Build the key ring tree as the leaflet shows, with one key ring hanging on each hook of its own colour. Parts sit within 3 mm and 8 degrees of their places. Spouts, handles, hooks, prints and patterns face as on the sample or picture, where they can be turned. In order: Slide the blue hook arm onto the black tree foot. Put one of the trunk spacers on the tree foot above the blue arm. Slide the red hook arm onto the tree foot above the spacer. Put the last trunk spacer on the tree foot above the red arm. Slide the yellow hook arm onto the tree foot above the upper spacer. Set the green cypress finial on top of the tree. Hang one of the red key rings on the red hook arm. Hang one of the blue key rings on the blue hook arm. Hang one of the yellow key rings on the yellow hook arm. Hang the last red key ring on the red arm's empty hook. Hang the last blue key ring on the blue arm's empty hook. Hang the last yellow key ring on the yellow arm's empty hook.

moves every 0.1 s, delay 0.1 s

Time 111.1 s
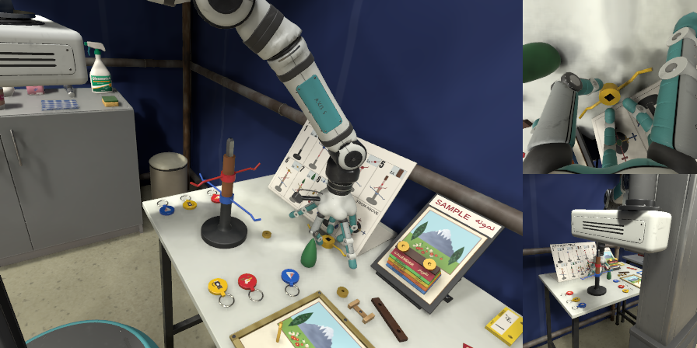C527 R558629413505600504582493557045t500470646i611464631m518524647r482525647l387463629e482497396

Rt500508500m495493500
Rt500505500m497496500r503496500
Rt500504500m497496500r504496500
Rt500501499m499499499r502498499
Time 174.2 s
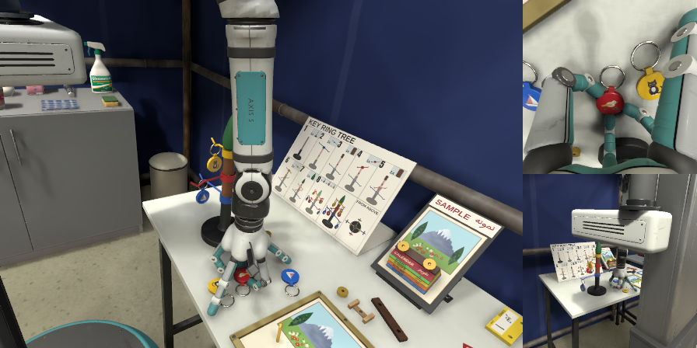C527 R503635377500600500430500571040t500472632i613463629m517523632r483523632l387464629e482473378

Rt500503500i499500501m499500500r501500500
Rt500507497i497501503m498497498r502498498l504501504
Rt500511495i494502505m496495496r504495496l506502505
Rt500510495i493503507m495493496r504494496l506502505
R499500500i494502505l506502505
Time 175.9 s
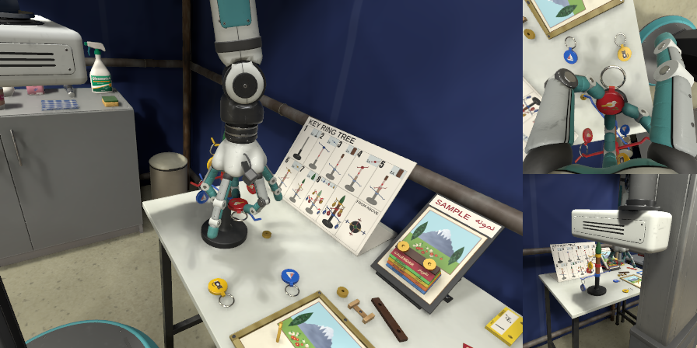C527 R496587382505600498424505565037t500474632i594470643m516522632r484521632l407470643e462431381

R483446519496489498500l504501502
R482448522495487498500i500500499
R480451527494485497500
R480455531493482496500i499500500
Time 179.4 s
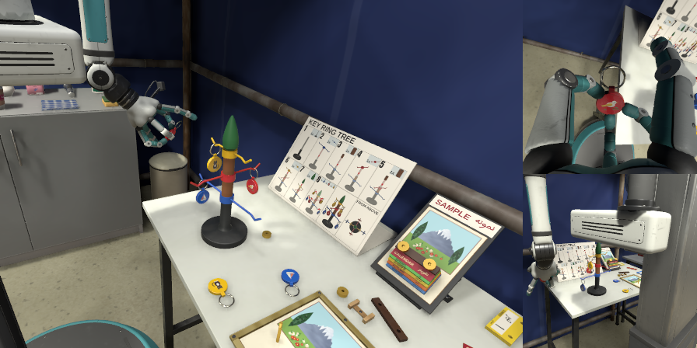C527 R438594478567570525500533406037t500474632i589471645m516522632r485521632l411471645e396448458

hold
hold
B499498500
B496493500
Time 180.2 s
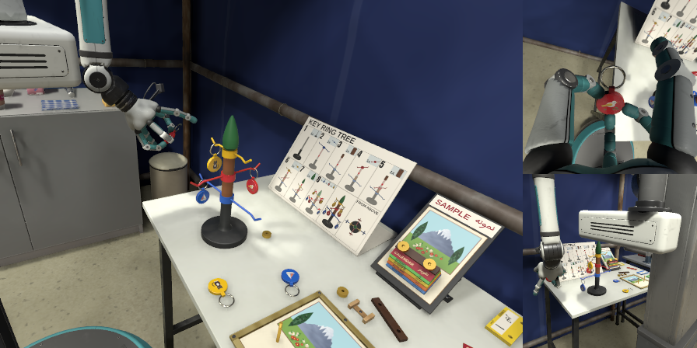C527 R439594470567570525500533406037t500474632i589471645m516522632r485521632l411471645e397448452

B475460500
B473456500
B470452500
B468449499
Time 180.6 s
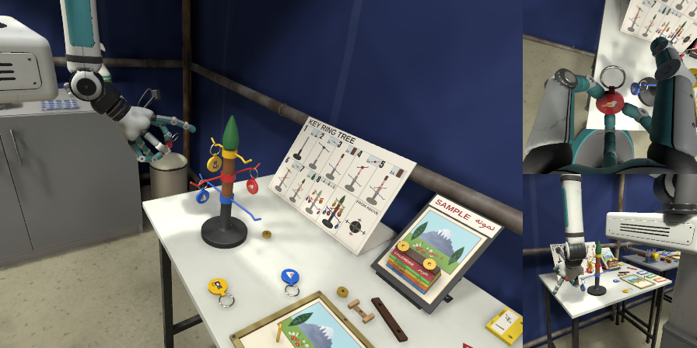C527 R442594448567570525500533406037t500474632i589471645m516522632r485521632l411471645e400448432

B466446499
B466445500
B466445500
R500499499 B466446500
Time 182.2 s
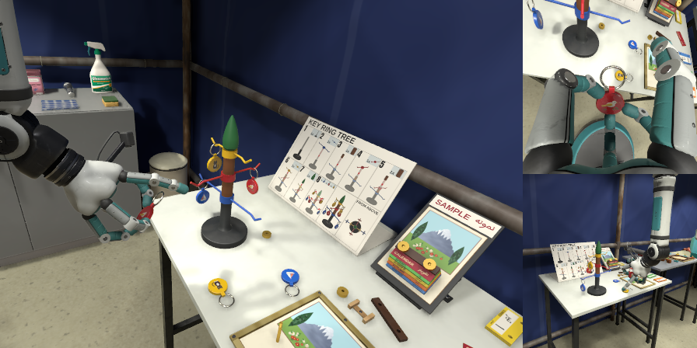C527 R454593370567570525500533406037t500474632i589471645m516522632r485521632l411471645e412448350

hold
hold
R502495504503498500500
R504493513507496499500
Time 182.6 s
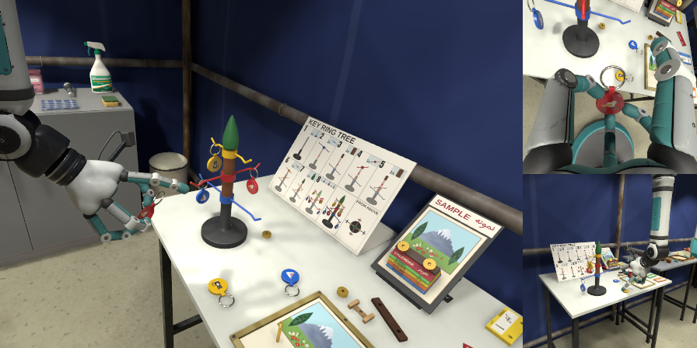C527 R454593370567570525500534406037t500474632i589471645m516522632r485521632l411471645e412448350

R509496522511495500500
R514500529514494500500
R517503531516494501500
R516505530516495502500m495494496r505494495
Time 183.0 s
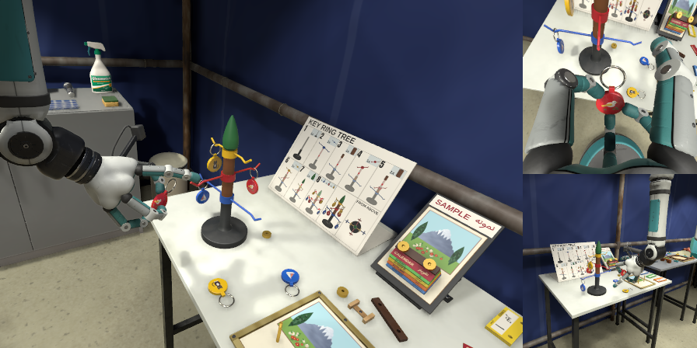C527 R459592382564564542507550413037t500474632i589471645m516522632r485521632l411471645e417450351

R514506523512497501500
R510506516508498500500
R505503508
hold
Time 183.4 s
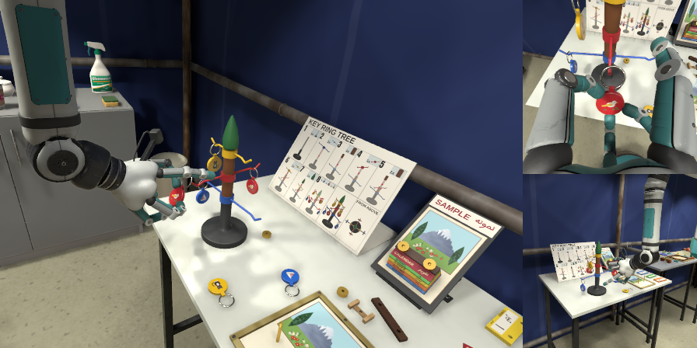C527 R464595392561557554510563423037t500474632i589471645m516522632r485521631l411471645e425457353

hold
hold
R503504503500500499500
R506508508500501498500
R507510508500501498500
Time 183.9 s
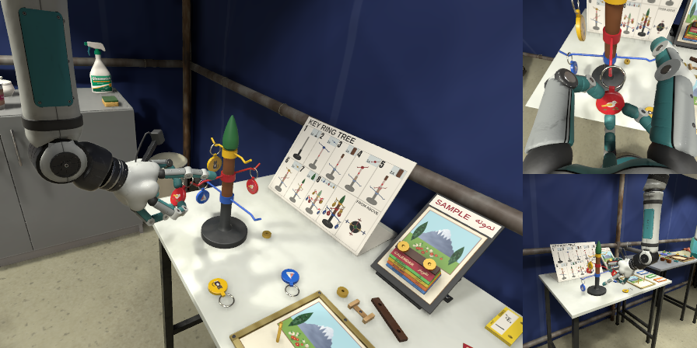C527 R465596393562557555511563423037t500474632i589471645m516522632r485521631l411471645e426459354

R507509507
R506508504
R504506502
R502503500
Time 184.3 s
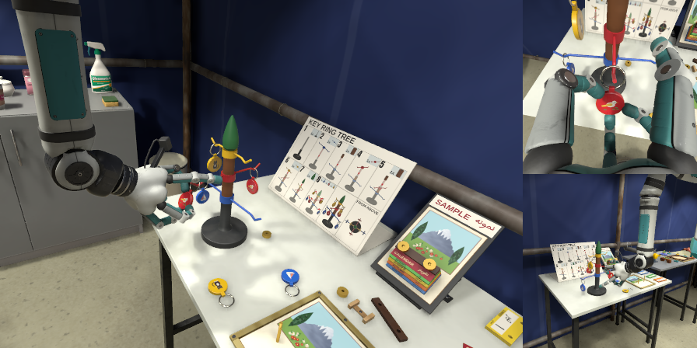C527 R468600397563556554511562423037t500474632i589471645m516522632r485521631l411471645e427464355

R501500499
hold
hold
R500499499t500506496m496495497r503495497
Rt500502499m499498499r501498499
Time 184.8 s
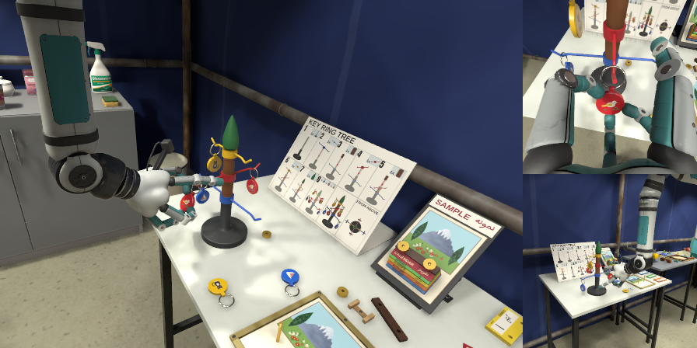C527 R469602397563556554511562423037t500474632i589471645m516522632r485521631l411471645e428465355

Rt500499500m501500500r500501500
Rm500501500
Rt500499500m500501500r500501500
Rm500501500
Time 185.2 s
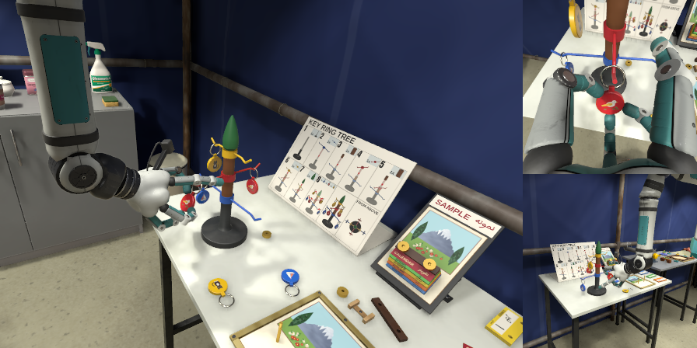C527 R469602397563556554511562423040t500473632i589471645m516523632r484523632l411471645e428465355

Rt500497500m502502500r498502500
Rt500496500m503504502r497504502
Rm502502501r498503501
Rt500499500
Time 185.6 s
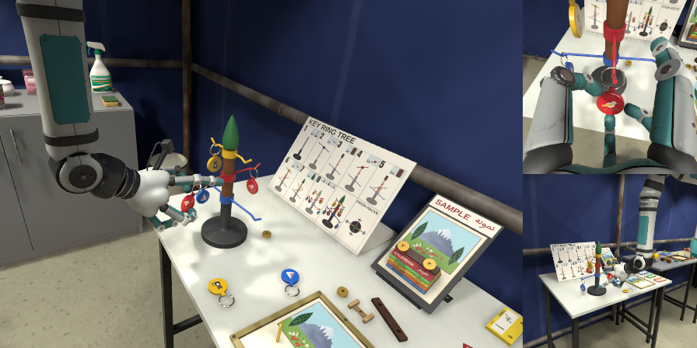C527 R469602397563556554511562423047t500469632i589471645m518526633r482525633l411471645e428465355

R499498498
R494494494t500499501i511496494l489496494
R490488488499500500500i513496492l485495491
R490483476498502503500i516495490m500501500l486496491
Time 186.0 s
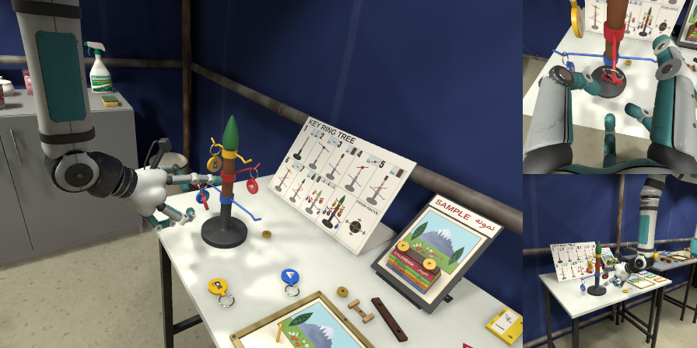C527 R467600396563556554511562423048t500468633i595469642m519526633r481526633l405469642e427464355

R493480466497505506500i514496490l488497491
R506483459497512510500i510497492l490497492
R519488456498518514500
R526492461500521516500i503499497
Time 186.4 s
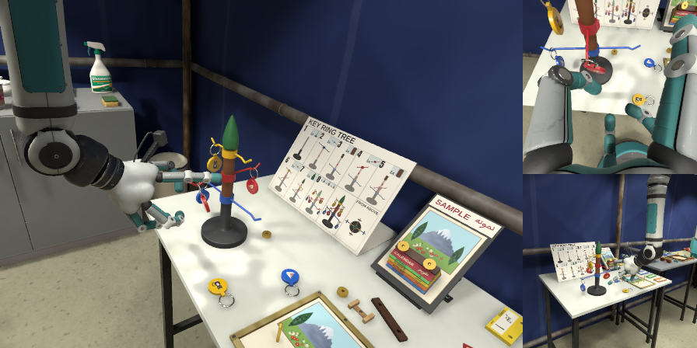C527 R467593380562565543493559420049t500468633i610464631m519527633r481526633l390464632e427452351

R529495467501523516500l498499498
R530498474503524516500
R530499479505524515500
R531500483506524515500
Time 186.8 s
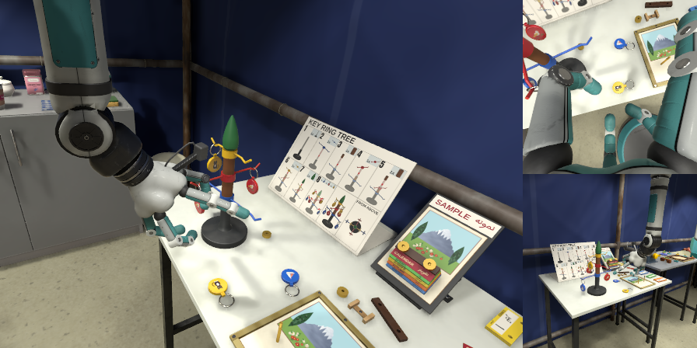C527 R480592367556579525452555432049t500468633i612464629m519527633r481526633l387463629e439442342

R532502487507524514500
R533503492508524514500
R533504496509524514500
R534506501510523514500
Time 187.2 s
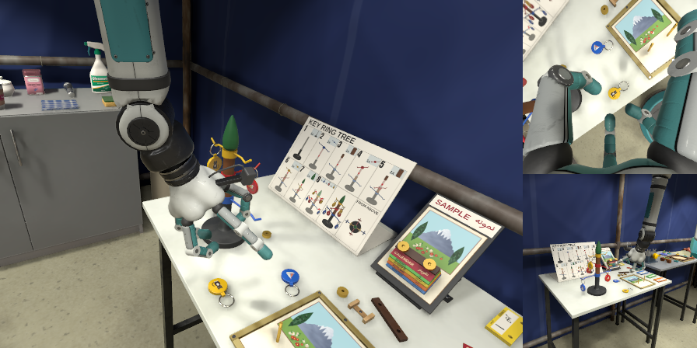C527 R494594362544588516420547462049t500468633i612464629m519527633r481526633l387463629e451439333

R534507505511522514500
R535509509512521515500
R536510514512520515500
R536512520513519515500
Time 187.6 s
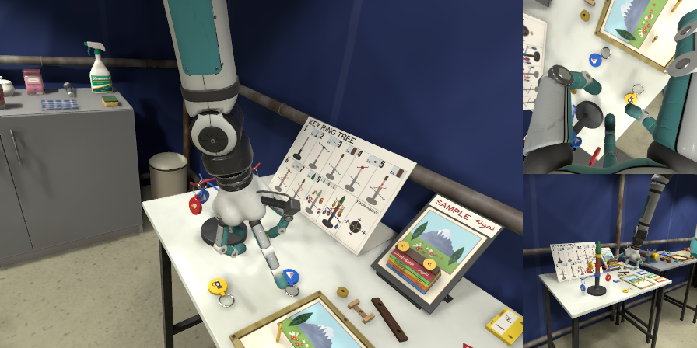C527 R509598366529594519405530498049t500468633i612464629m519527633r481526633l387463629e463443327

R535513526514517515500
R534514532514514515500
R533515537514512514500
R529517539513510512500
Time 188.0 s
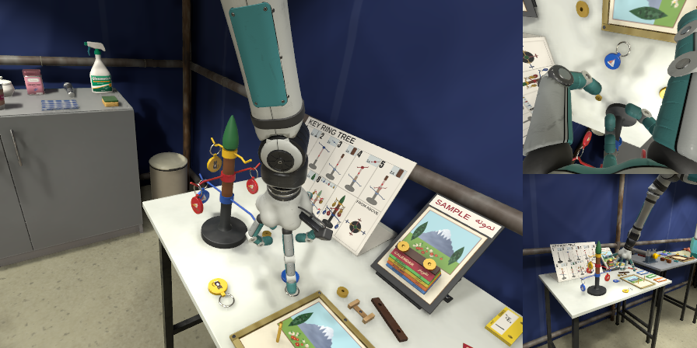C527 R522604377515594530403508524049t500468633i612464629m519527633r481526633l387463629e474456325

R523517539512507510500
R515515531509504507500
R508512520506502503500
R503507509504500501500
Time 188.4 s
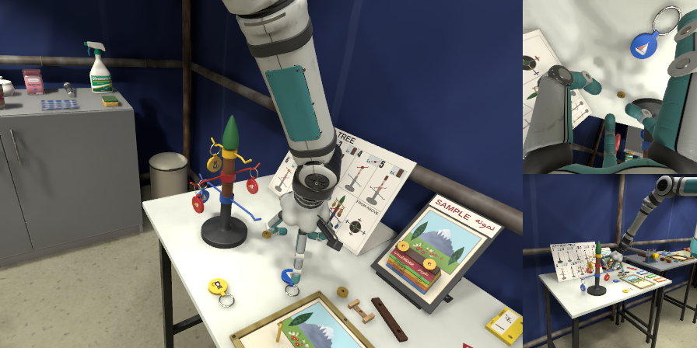C527 R533612395504589545407486535049t500468633i612464629m519527633r481526633l387463629e480475326

R500502502
hold
hold
hold
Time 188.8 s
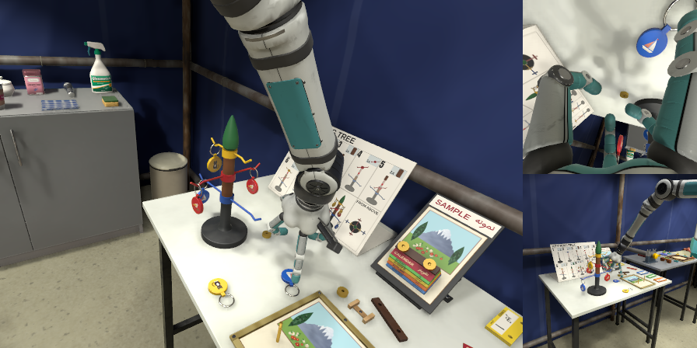C527 R533613396503588547407485534049t500468633i612464629m519527633r481526633l387463629e480479326

R499499499
R499499500
R499499500
hold
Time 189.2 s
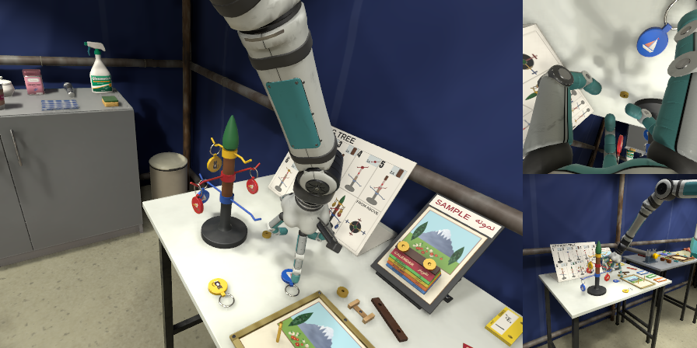C527 R533613397503588547407485534049t500468633i612464629m519527633r481526633l387463629e480479326

R499499499
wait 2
R499508498
R500517497
R500518497
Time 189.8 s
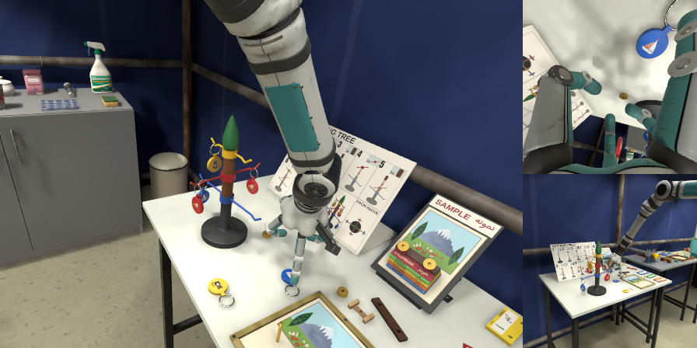C527 R533615397503588547407485534049t500468633i612464629m519527633r481526633l387463629e480481326

R499513499
R495507504
R491502508
R490498511
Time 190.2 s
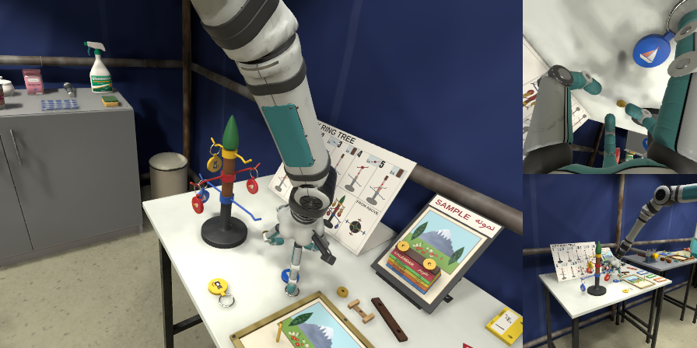C527 R532622398503588547407485534049t500468633i612464629m519527633r481526633l387463629e480487327

R491498510
hold
R498499500
hold
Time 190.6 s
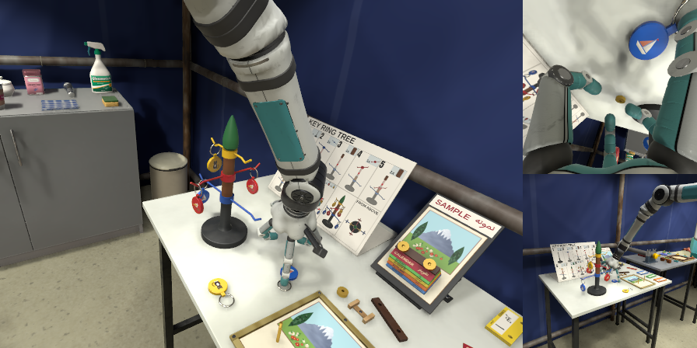C527 R529621401503588547407485534049t500468633i612464629m519527633r481526633l387463629e478487329

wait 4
R501498498
hold
hold
R499499499
hold
R500495499
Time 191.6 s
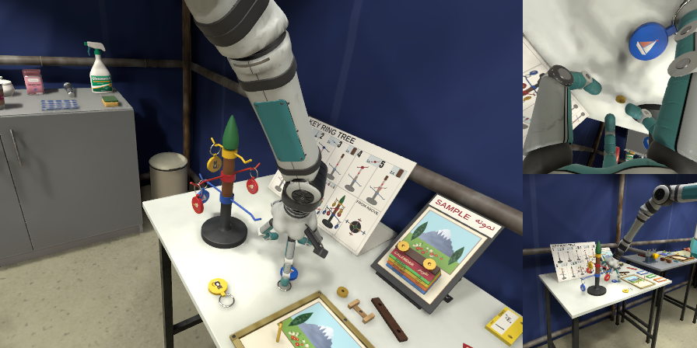C527 R529621401503588547407485534049t500468633i612464629m519527633r481526633l387463629e478487329

R500487498500501500500
R505483496500505498500
R512487492501511494500
R517492488500515492500
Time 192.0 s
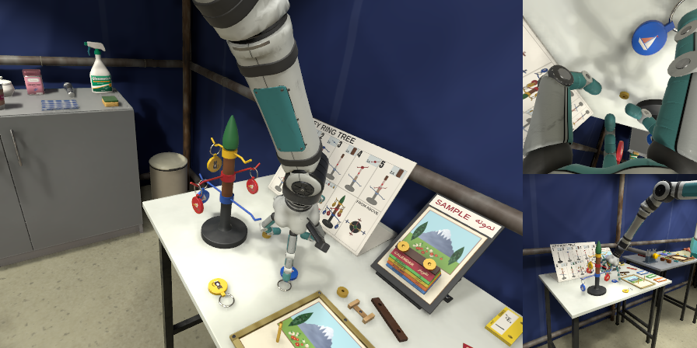C527 R530617401506588547408486537049t500468633i612464629m519527633r481526633l387463629e478482329

R518495486498518491500
R513498488497515493500
R506499491497509496500
R502500495498505497500
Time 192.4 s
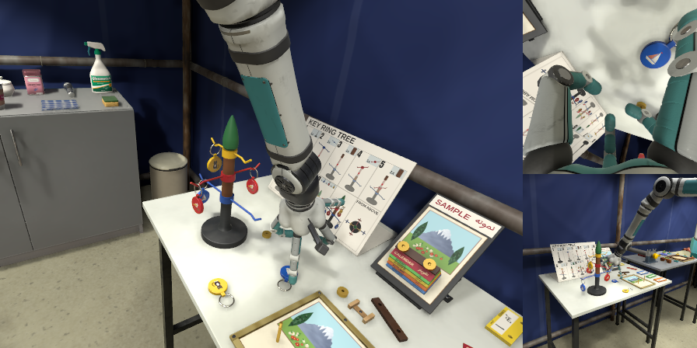C527 R538615396528587541419498559049t500468633i612464629m519527633r481526633l387463629e477477330

R501500496499503498500
R501500495499503499500
R501500495498504499500
R501499496498504498500
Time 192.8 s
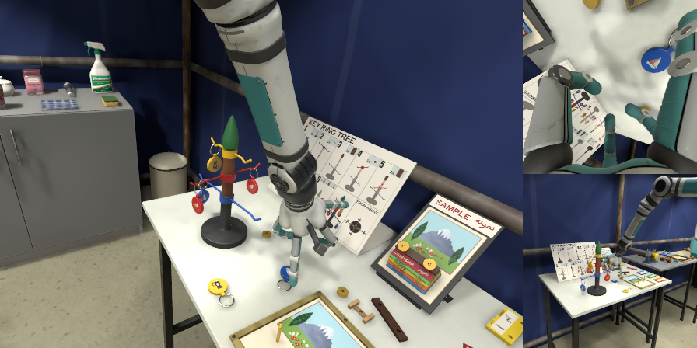C527 R539615394532587538422501563049t500468633i612464629m519527633r481526633l387463629e476477331

R502499497499503498500
R503499497499503498500
R502500495499504499500
R502500493497506499500
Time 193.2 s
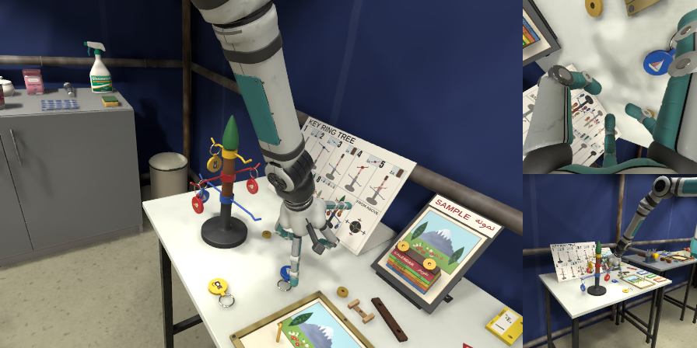C527 R541615393537587533426505568049t500468633i612464629m519527633r481526633l387463629e475477332

R503502490494511499500
R503504488491515500500
R502507486489518503500
R499509486490519506500
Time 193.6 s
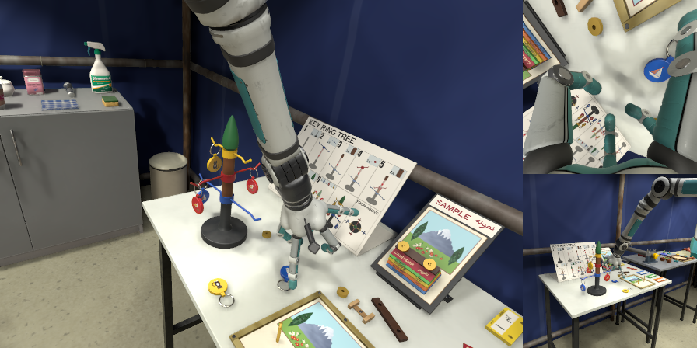C527 R543617390542588520438512578049t500468633i612464629m519527633r481526633l387463629e474479333

R495509488492518509500
R493508490495516511500
R489509491497515514500
R486511492499513517500
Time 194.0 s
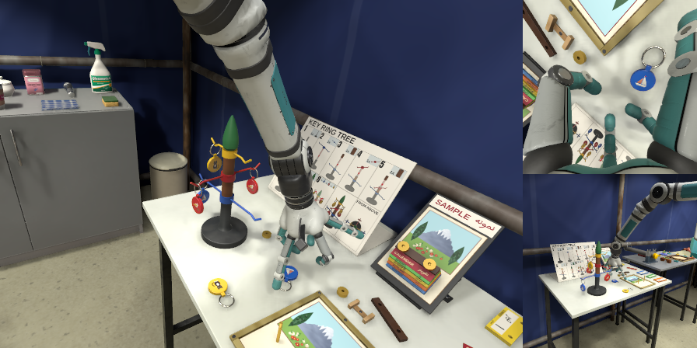C527 R541621385534594501456515589049t500468633i612464629m519527633r481526633l387463629e473485335

R482512494502511518500
R481513496503510517500
R484512498503507514500
R489510499503503509500
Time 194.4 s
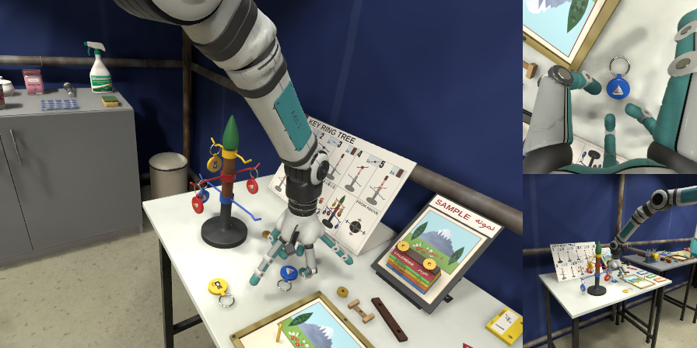C527 R533626382508600498470504595049t500468633i612464629m519527633r481526633l387463629e475493333

R495505499502501504500
hold
hold
R500507498
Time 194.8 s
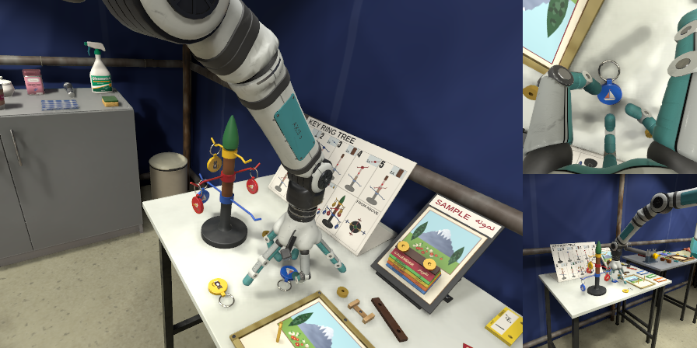C527 R530630383500600500473500596049t500468633i612464629m519527633r481526633l387463629e476497332

R500514497500501500500
R499515497
R500510499t500501499m499498499r501499499
R500505499t500505499m497496499r503496499
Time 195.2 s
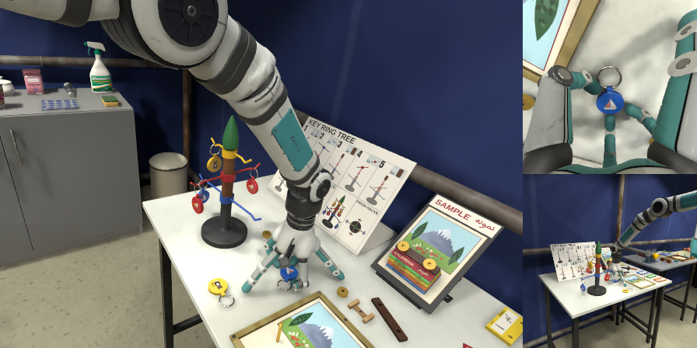C527 R530635382500600500474500596048t500468633i612464629m519526633r481526633l387463629e475502331

Rm497496500
Rm497496501r502496501
Rm498497501r502497501
Rt500499501m500500501r499500501
Rt500505499i499500501m499499499r501498499l502501501
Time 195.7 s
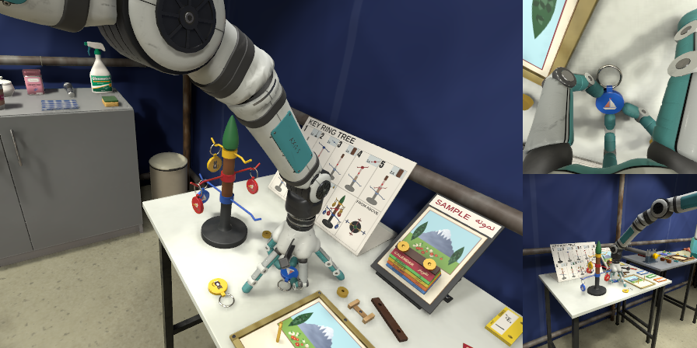C527 R530635383500600500473499596039t500472632i612464629m516522632r484522632l387463629e475504331

Rt500508496i497501503m497496497r503496497l504502504
R499502498t500511495i494502505m495493496r504494496l506502505
R498497498t500509496i494502505r504494496l506502505
R498491498i494502505l506502505
R499482498500503501500i494502505l506502505
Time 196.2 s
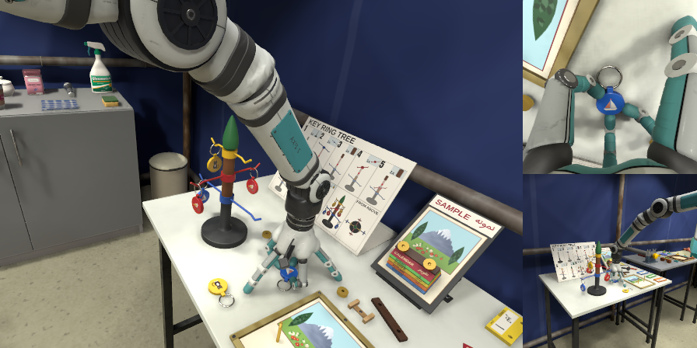C527 R530635382500600500473500596037t500474632i607465634m516522632r485522631l392465634e475503331

R499476497500508503500t500508495i494502504l506502505
R498473496500516507500i494502504l506502504
R495473495500522511500i493502504l506502504
R495473495500525513500i493502504l505501503
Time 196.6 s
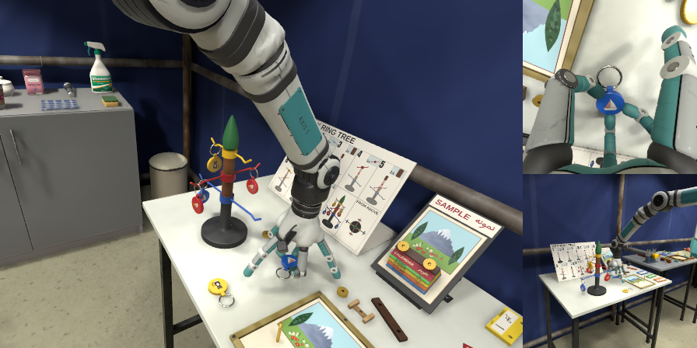C527 R529625381493600501491499600037t500474632i600468639m516522632r485522631l400468640e477494331

R494475495500526515500i493502504l506502503
R494476495500526516500
R494479496499525516500i495501503l504501502
R494481497499525516500i496501502l505501502
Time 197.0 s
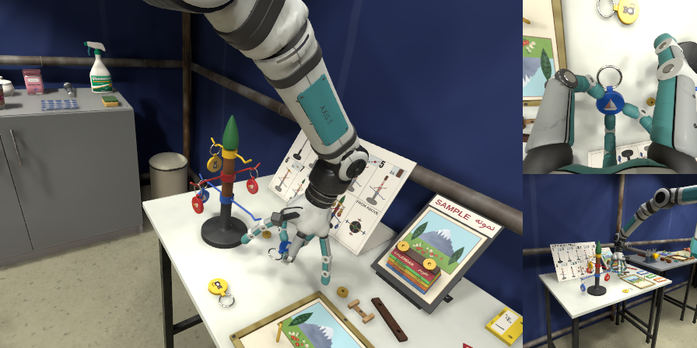C527 R526614380472596507531502595037t500474632i593470643m516522632r485522631l407470643e480490327

R493483497500524517500
R494485497500524518500
R494488498499524518500
R493491499499523518500
